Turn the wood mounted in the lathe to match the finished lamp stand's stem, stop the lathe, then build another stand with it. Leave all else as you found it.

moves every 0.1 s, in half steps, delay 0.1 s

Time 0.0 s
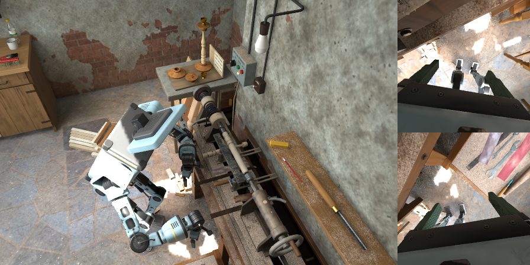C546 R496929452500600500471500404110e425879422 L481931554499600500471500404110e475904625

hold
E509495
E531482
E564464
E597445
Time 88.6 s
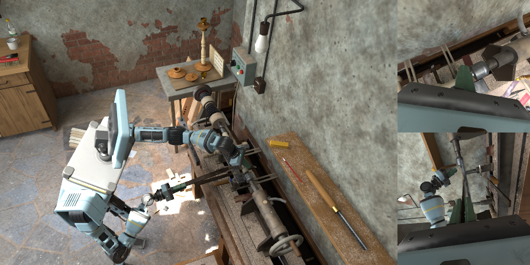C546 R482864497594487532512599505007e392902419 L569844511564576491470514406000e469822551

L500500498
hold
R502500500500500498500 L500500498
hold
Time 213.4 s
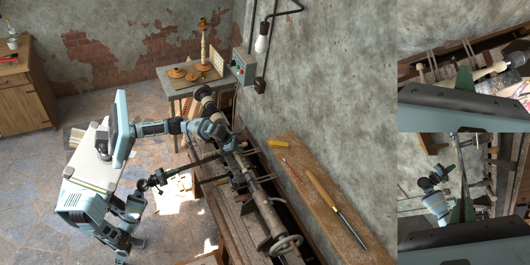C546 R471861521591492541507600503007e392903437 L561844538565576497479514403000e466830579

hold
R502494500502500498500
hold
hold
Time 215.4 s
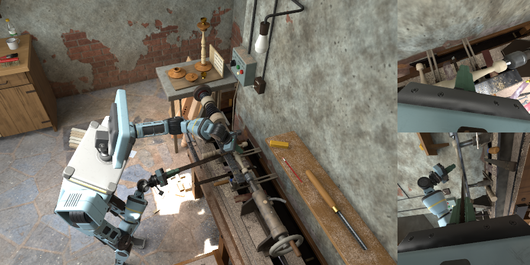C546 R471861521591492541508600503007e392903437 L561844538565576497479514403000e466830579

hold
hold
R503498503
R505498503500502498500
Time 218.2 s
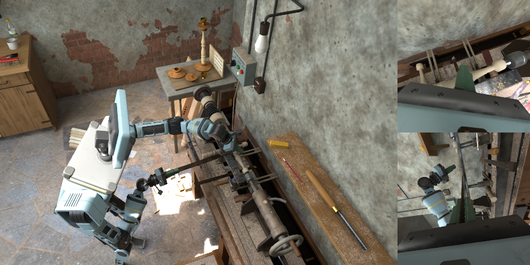C546 R470860520591493540507600502007e391904438 L561844538565576497479514403000e466830579

hold
hold
hold
R500498500500500498500
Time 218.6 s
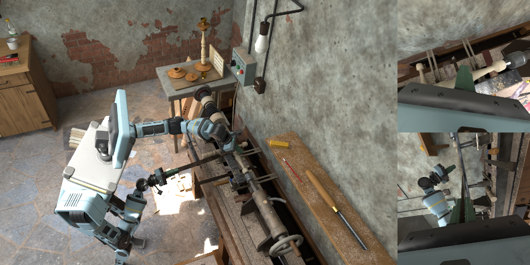C546 R470860520591493540507600502007e391904438 L561844538565576497479514403000e466830579

R498498500501500496500
hold
hold
R502498498503500497500
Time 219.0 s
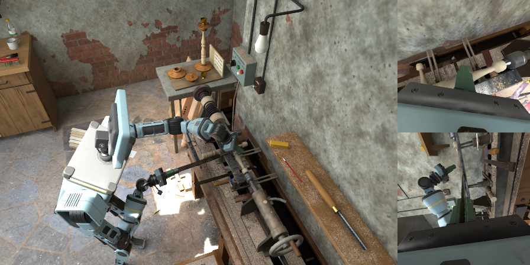C546 R470861520591492540507600502007e391904438 L561844538565576497479514403000e466830579

R504502499
R508502502
R509502504500500498500
R508500502
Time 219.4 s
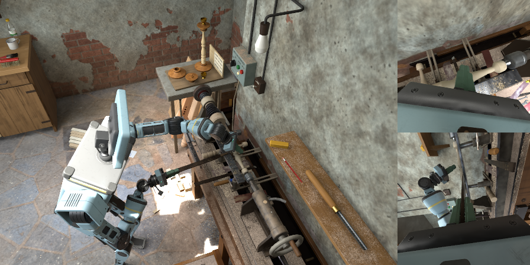C546 R471861521591491540508600503007e391904438 L561844538565576497479514403000e466830579

R506502501
hold
R500498500500500498500
hold
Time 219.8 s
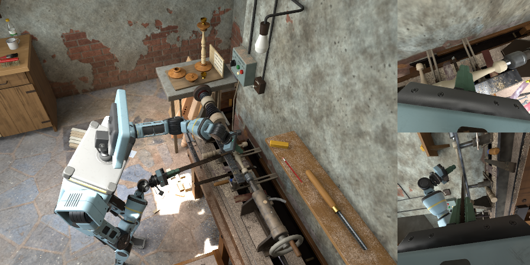C546 R472862521591491540508600503007e390904438 L561844538565576497479514403000e466830579

hold
hold
hold
hold
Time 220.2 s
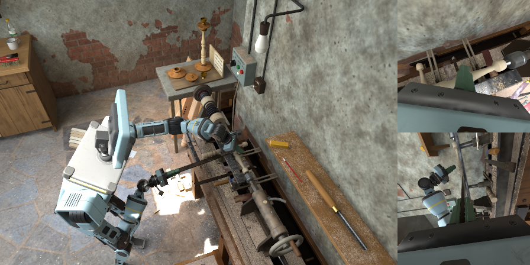C546 R472861521591491540508600503007e391904438 L561844538565576497479514403000e466830579

hold
R504502501
R505502503
R503502503
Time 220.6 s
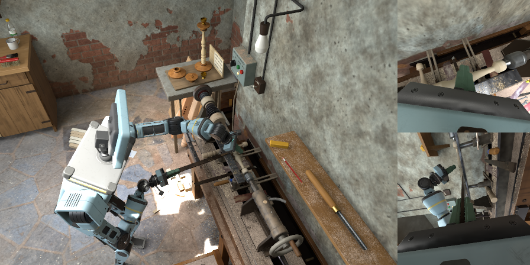C546 R472862521591491540509600503007e390904438 L561844538565576497479514403000e466830579

hold
R506500501
hold
hold
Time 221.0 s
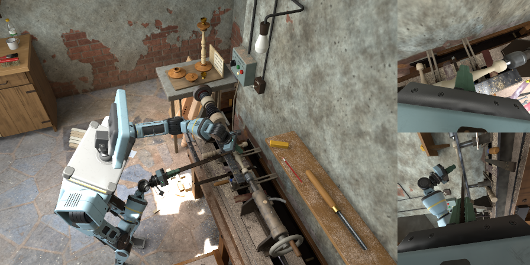C546 R472862521591490540509600504007e390904438 L561844538565576497479514403000e466830579

R504500501
hold
R504500501
hold
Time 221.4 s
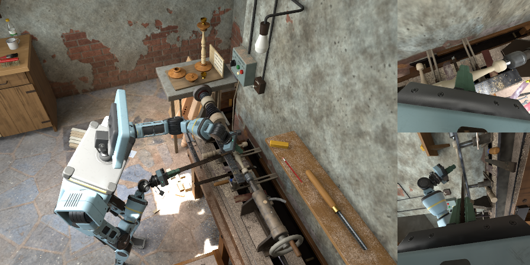C546 R472862521591490540509600503007e390904438 L561844538565576497479514403000e466830579

R504500501
hold
hold
hold
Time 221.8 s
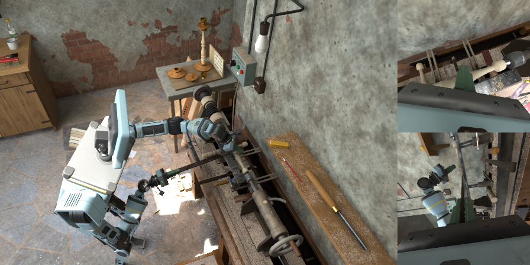C546 R472862521591490540509600504007e390904438 L561844538565576497479514403000e466830579

hold
hold
hold
hold
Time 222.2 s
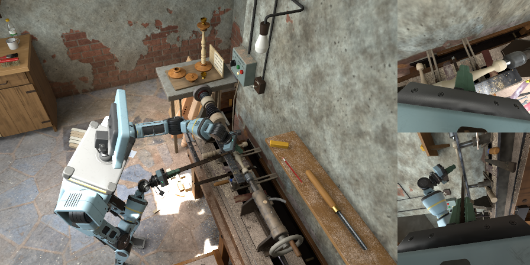C546 R472862521591490540509600503007e390904438 L561844538565576497479514403000e466830579

R504502501
hold
hold
R502498500500500498500
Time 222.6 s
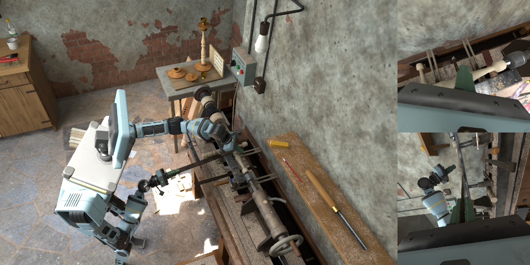C546 R472862521591490540509599504007e390904438 L561844538565576497479514403000e466830579

hold
hold
hold
hold
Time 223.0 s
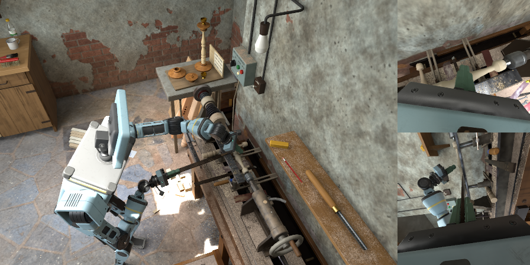C546 R472862521591490540509600504007e390904438 L561844538565576497479514403000e466830579

hold
hold
R502498502
R503500503500500500500
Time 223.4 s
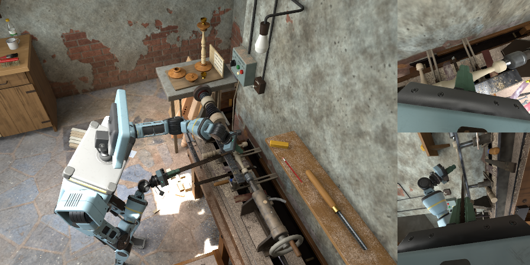C546 R472862521591490540509600504007e390904438 L561844538565576497479514403000e466830579

hold
hold
R504504501500500502500
R504498501
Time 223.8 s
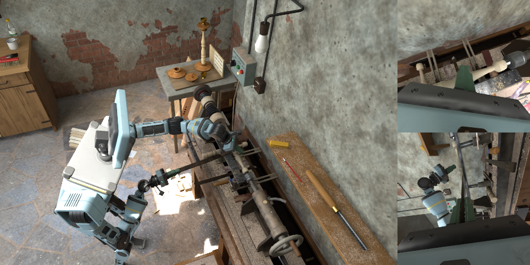C546 R472862521591490540509600504007e390904438 L561844538565576497479514403000e466830579

hold
hold
hold
hold
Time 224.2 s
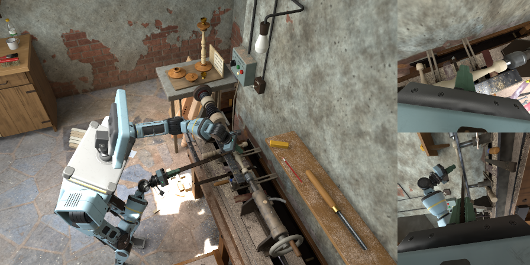C546 R472862521591490540509600504007e390904438 L561844538565576497479514403000e466830579

hold
R494496499
R489492495497500503500
R488490499500500502500 L500500502
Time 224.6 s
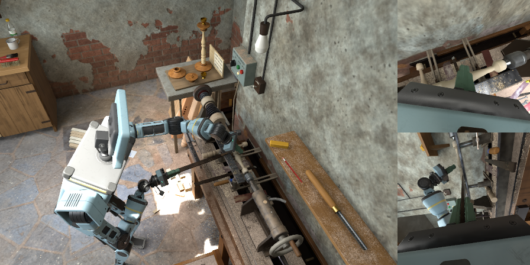C546 R471862521591491540508600503007e390904438 L561844538565576497479514403000e466830579

R491494504500500498500
R491494510501500496500 L497500503
R494494515
R497494512500498498500 L500500502
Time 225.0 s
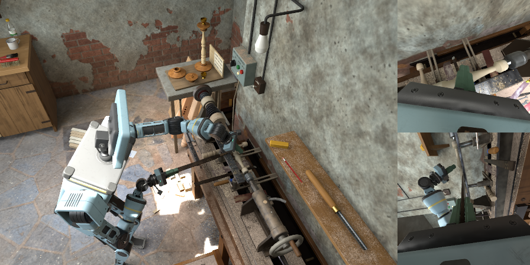C546 R469861522591492540507600502007e389904441 L561844539565576497479514403000e466830580

R501494504500498500500 L500500502
R506496501
R508498502500500500500 L500500502
R506500501 L500500502500498500500
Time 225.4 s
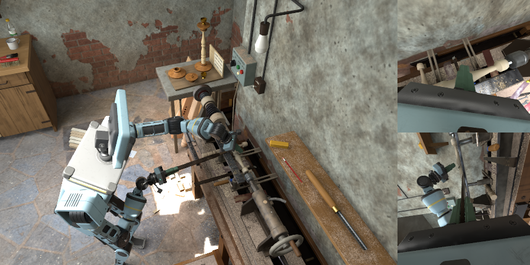C546 R470860523591493541507600502007e390904441 L561844539565576497479514403000e466830580

R504502501 L500500502
L500500502
hold
L500500502
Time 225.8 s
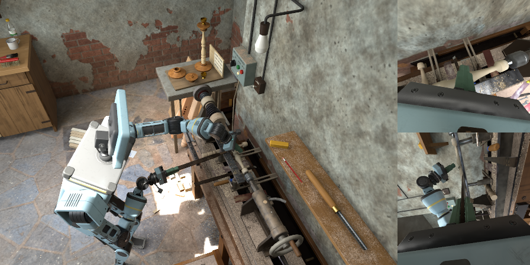C546 R470860523591493541507600503007e390904441 L561844539565576498480514403000e466830580

R504502501 L500500502
L499500504
hold
R504500501500502500500 L502502502
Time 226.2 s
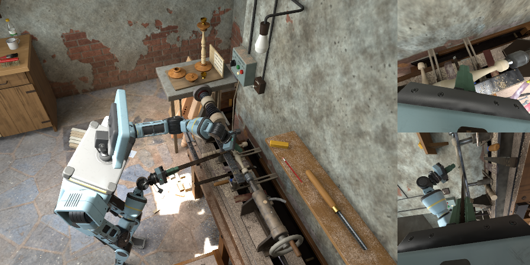C546 R470860523591493541507600503007e390904441 L560844540565576498480514403000e466830581

L502500502
hold
R504500501 L500500502
L499500504
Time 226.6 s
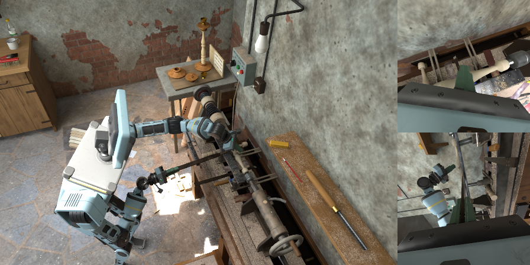C546 R470861523591493540507600503007e390904442 L561844540565576498480514403000e465830581

hold
L502502502
hold
R504500501500500500500
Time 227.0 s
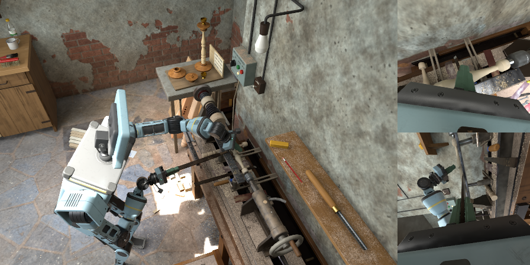C546 R471861523591492540507600503007e390904442 L560844541565576498480514403000e465830581

Re507498497
R504500501
R504500501
hold
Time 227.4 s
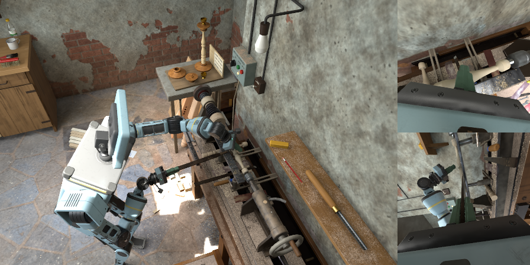C546 R471861523591492540507600503007e390904441 L560844541565576498480514403000e465830581

hold
hold
hold
hold
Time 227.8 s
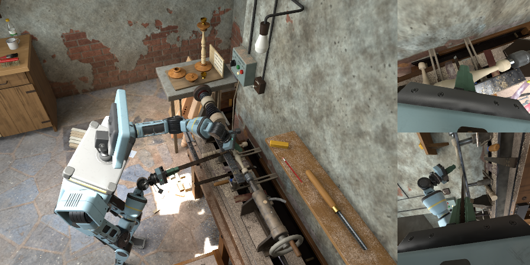C546 R471861523591492540507600503007e390904441 L560844541565576498480514403000e465830581

hold
R502498500500500498500
hold
hold
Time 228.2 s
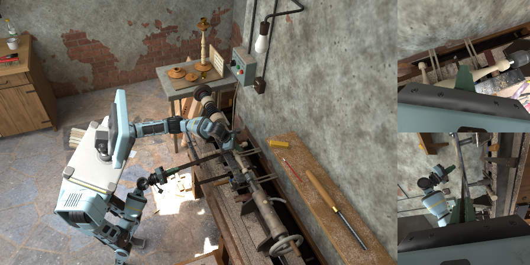C546 R471861523591492540507600503007e390904441 L560844541565576498480514403000e465830581

hold
hold
hold
R502498502
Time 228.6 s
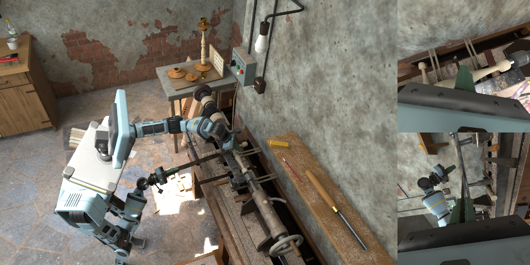C546 R470861523591492540508600503007e390904441 L560844541565576498480514403000e465830581

hold
R502500500
hold
hold
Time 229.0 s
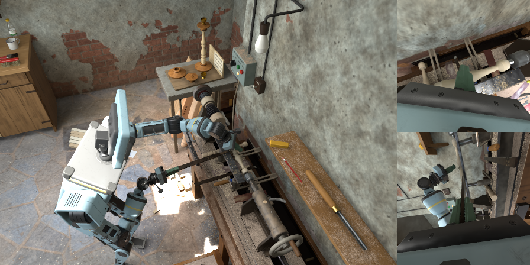C546 R471861523591492540508600503007e390904441 L560844541565576498480514403000e465830581

R500498500500500498500
hold
hold
hold
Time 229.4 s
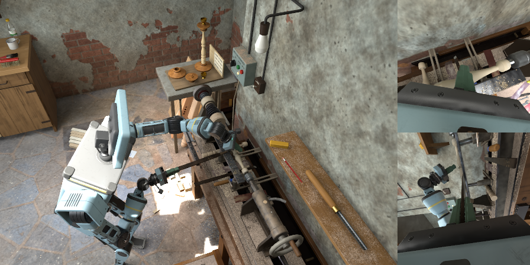C546 R471861523591491540508600503007e390904441 L561844541565576498480514403000e465830581

hold
hold
hold
hold
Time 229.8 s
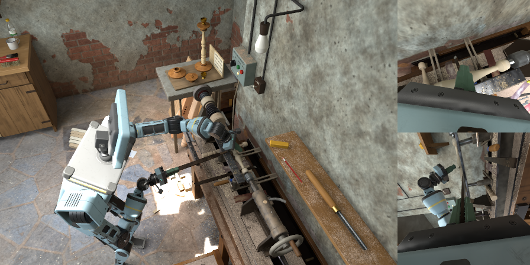C546 R471861523591492540508600503007e390904441 L560844541565576498480514403000e465830581

hold
hold
hold
R494496499
